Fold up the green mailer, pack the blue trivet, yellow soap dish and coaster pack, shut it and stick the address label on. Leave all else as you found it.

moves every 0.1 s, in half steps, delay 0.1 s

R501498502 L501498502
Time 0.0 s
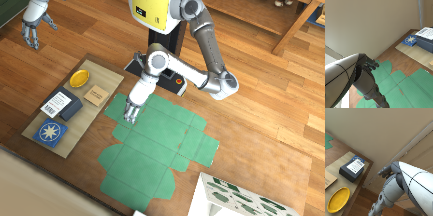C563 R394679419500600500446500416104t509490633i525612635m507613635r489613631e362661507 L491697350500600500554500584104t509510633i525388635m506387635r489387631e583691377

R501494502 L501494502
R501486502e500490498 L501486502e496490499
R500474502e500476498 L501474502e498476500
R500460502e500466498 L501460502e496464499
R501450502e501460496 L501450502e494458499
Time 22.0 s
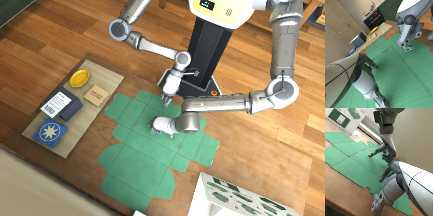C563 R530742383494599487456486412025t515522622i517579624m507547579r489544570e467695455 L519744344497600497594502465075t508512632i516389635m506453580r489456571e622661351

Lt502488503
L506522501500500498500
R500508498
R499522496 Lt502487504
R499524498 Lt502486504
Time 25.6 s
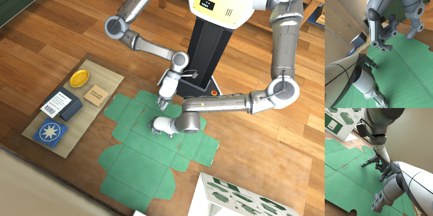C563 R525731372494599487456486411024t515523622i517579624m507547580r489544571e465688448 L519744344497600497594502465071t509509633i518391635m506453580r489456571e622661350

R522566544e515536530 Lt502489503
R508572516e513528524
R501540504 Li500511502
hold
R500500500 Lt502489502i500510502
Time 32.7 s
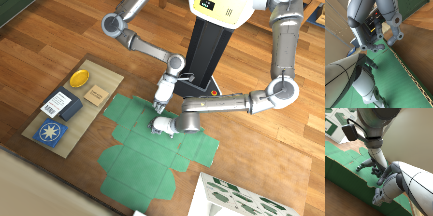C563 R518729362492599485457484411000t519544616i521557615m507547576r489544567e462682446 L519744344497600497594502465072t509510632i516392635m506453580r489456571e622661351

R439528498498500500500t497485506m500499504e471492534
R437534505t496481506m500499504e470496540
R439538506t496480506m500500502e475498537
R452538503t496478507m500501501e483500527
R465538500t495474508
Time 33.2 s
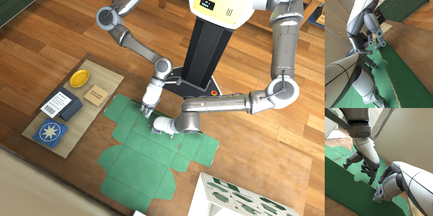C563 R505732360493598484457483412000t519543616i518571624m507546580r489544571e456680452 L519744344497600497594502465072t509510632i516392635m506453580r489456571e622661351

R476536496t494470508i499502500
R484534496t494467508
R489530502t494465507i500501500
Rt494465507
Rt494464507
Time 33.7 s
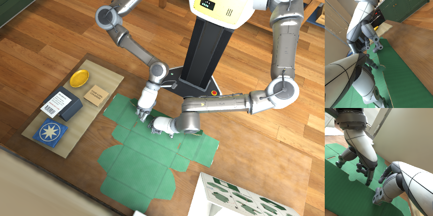C563 R502734357493598484456482412006t518537618i518573624m507547580r489544571e455680452 L519744344497600497594502465072t509510632i516391635m506453580r489456571e622661351

R495530513501500502500t494464507
hold
R497528520t494463506i500501500
R510510546t493461505i499503500
R523490575t494463506i500501500e486506532
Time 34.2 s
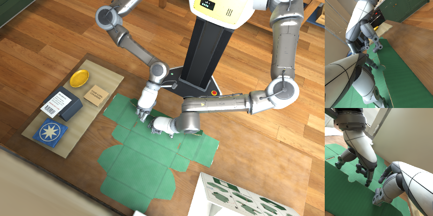C563 R502732359493598484456482412008t518536620i518574624m507547580r489544571e455680453 L519744344497600497594502465071t509510632i518391635m506453580r489456571e622661351

R530482588t493460504i499503500e484504533 Li498511502
R525488584t493463505i500499500e488508532
R509488564501498502500t494466503i499503500e487502530
R495468546495498503500t498484499i500505500e481490528
R489476563493500504500t500502499i499508500e476494548 Li498511502
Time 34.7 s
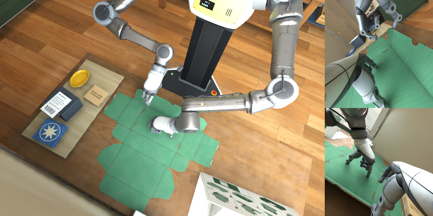C563 R507723377492598483457481412049t511497624i517577624m507547580r489544571e450678461 L519744344497600497593502464071t509510632i517392635m506453580r489456571e622661351

R485500587490500506500t503518499i499504500e478508575 Li498511502
R482516599488500507500t503519501i499505502e478512591
R480518602488500507500t502513502i500504503e481508596
R480520600488500507500t500502504i500507506e482504601 Li498511502
R482518592490500506500t498495508i500508508e487500596
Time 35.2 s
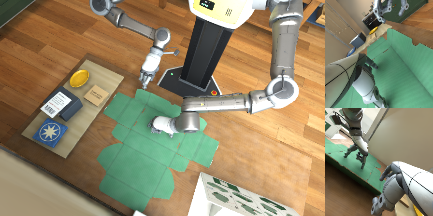C563 R502725401486595472458469415036t513515626i516587628m507547580r489544571e445680483 L519744344497600497593502464071t509510632i517391635m506453580r489456571e622661351

R490514559495500503500t498493508i500508508e494498560
R499508522i500505505
R501504502500500500500 Li498511502
hold
Rt500499500 Li497511502
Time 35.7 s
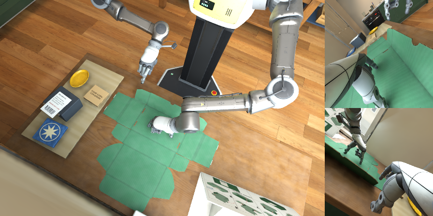C563 R500726408485594469459466416047t512508634i516595636m507547580r489544571e444680491 L519744344497600497593501464071t509510632i517391635m506453580r489456571e622661351

hold
Rt500499500
R500502498
hold
hold
R500500498
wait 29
R503532503500502500500
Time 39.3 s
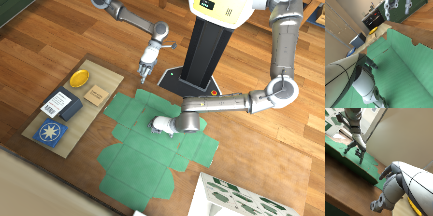C563 R500727408485594469459466416048t511507634i516595636m507547580r489544571e444680491 L519744344497600497593501464071t509510632i516392635m506453580r489456571e622661351

R504564501500504500500e517528506
R497576487e515524497 Li498511502
R485564468e510514486
R472526444498500501500t500501500e498496475
R467490430495500503500t500510500i501490500m500500498r500500499e492484463
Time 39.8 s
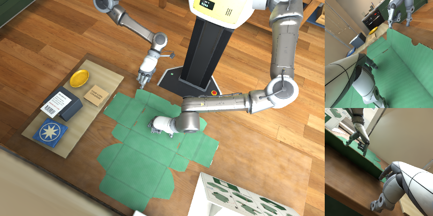C563 R499740404485594469457466416049t511506634i516595636m507547580r489544571e447685491 L519744344497600497593501464071t509510632i516392635m506453580r489456571e622661351

R472480419494502507500t502526498i502476498m500500496r500500497e500490451
R489474425500502508500t502530496i503471496e506496440
R508476432506504508500t502533491i503470491m500500497r500500497e515504428
R523480438512504509500t500521492i502482493m500500497r500500497e525510420
R537482447514504510500t499512493i501491491m500500497r500500497e534514418
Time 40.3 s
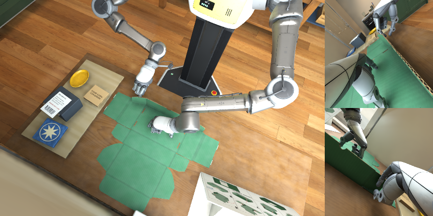C563 R496735384478593472457465417000t518543628i519556628m507547575r489544567e449683473 L519744344497600497593502464071t509510632i515392635m506453580r489456571e622661351

R545484457515504508500t497478499i498521494m500500502r500500504e540514421
R550488473517504506500t498482495i497529493m500501504e540514429 Li501510502
R549490483518502504500t498486496i497529496r500500505e537512439 Li502511502
R543494492512502501500t499493497i497525497m500500502e531512456
R536500496509500498500t499492500i499508502m500499503 Li503511503
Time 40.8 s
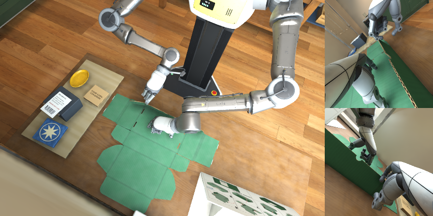C563 R507732379473595485456473414023t515526623i517581618m507548578r489544571e458687457 L519743344496600497593503465071t509510632i514392635m506453580r489456571e622661351

R531506499t499496499i499499505m500499502
R525506500t500502499i500494506 Li503511503
R522512501t501507499 Li503510502
R518514502i500496502 Li504510502
R514514503t501505500i501496501
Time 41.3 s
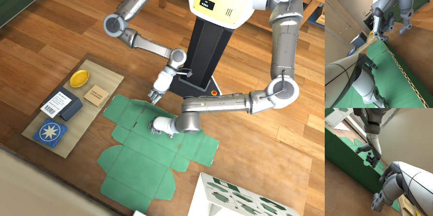C563 R514732379473595485456474414020t516526622i517578623m507547580r489544571e463690454 L519744343497600497594502465071t509510632i515392635m506453580r489456571e622661351

R512514503t501504500
Ri501495500
Rt500501500i500499500
Rt500506499i500497499m500500499r500500499 Li504511503
R496502501t501508498i501495498m500500498r500500498
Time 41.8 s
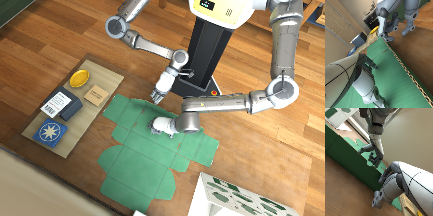C563 R515734379473595486456475414013t516530622i518571623m507547580r489544571e464691453 L519744343497600497594502466071t509510632i516392635m506453580r489456571e622661351

R485492503t500504499i500498499
R477476503t499498500i499502501m499500500r500499500e478478505
R481442502t498490501i498509502m500500502r500500502e475468494 Li504510502
R488420499502496499500t498488501i498512502m500500502e477462486
R482436489502486499500e466456498
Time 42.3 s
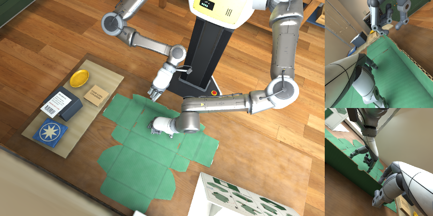C563 R512725380474596486457476413013t516530622i518572623m507547580r489543571e461687453 L518744343497600497594501466071t509510632i516392635m506453580r489456571e622661350

R470468480502476499500t500499500i500501500e453448517
R461490474505468497500t500499500i500501500
R458498471505464495500t500501500i500499500
R458502471503462495500t500499500
R458502471503462495500t500501500i500499500
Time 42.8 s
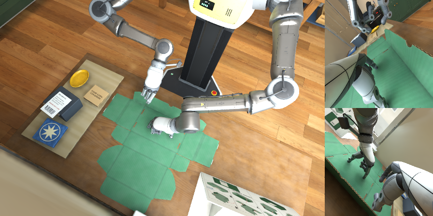C563 R503719373480597484483480404021t515525622i517577623m507547580r489544572e447671460 L518744343497600497594501466071t509510632i517392635m506453580r489456571e622660350

R458504471503462495500
R458502469503462495500i500499500e464440528
R456502469503462495500e471440520
R456502471503462495500t500501500i500499500e476442515
R456504471503462495500t500503499i500497499m500500499r500500499e482446506
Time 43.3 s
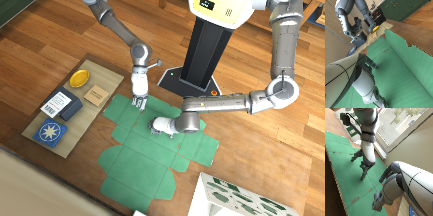C563 R493720365489598482513484402020t516525622i517576623m507547580r489544572e439659465 L518744343497600497594501466071t509510632i517392635m506453580r489456571e622661350

R456502469503462495500t500501500i500499500m500501500e488440491
R458502469503462495500t500503500i500498500m500500499e491426479
R460502470504462493500t500500501i500500501m500500501e500418459
R460504470506462493500t500503500i500497500m500499500e511396439
R462506470505464495500t500501500i500500501m500500501r500500501e533368405 Le495514505
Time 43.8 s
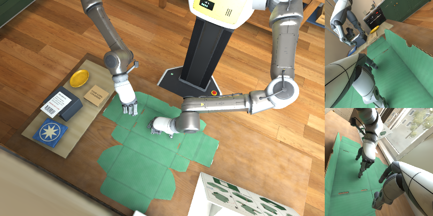C563 R482721357501599484548486414016t516528622i517574624m507547580r489544571e437636458 L518744343497600497594501466071t509510632i517392635m506453580r489456571e622661350

R464502471503468497500t500500499i500499500
R460496470502474499500t500499500i500501500
R456492471502474499500i500499499
R456494469502468499500e568482414
R461504472505464497500t500501500e541540440
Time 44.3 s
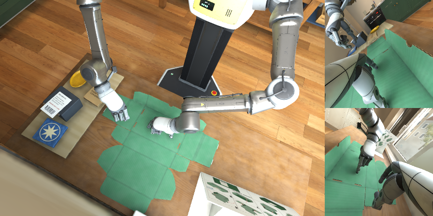C563 R471720349508599486570485430016t516528622i517573623m507547580r489544572e454612432 L518744343497600497594501466071t509509632i517392635m506453580r489456571e622660350

R464518477507466498500t500504499i500496499m500500498r500500498e525576457
R470534480507472498500t500501500i500500501m499500500r500500499e517598471
R480556487504480499500m499500500e513614480
R489578493502488499500i500501501m500500501r500500501e516622492 Li503511503
R497596497e520634501
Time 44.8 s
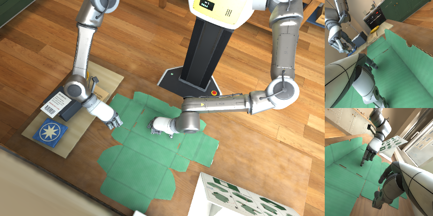C563 R464731344512599493584486448014t516529622i518573624m506547580r489544571e459636425 L518744343497600497594501466071t509510632i517392635m506453580r489456571e622660350

R500590500e523622508
R500550502e515574508
R502514500
Li503510502
hold
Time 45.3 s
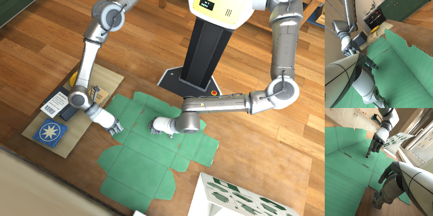C563 R464743344512599493584486448014t516529622i518573624m507547580r489544571e461651426 L518744343497600497594501466070t509509632i517392636m506453580r489456571e622660350

R500498500 Li503509502
hold
Li502510502
R500498502
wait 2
R502498500
